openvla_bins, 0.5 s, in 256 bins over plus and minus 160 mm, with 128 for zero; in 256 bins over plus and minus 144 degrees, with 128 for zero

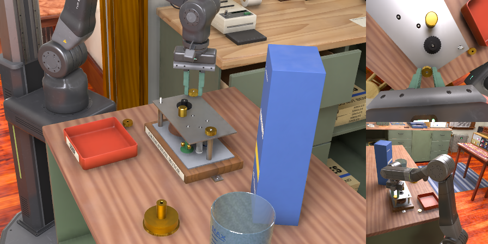R 29 -87 1536, -3 85 52, -99 -8 8, 27. Base. Camera 850, 3 -85 -52

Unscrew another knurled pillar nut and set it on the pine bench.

128 128 128 129 90 105 97 128 128 128
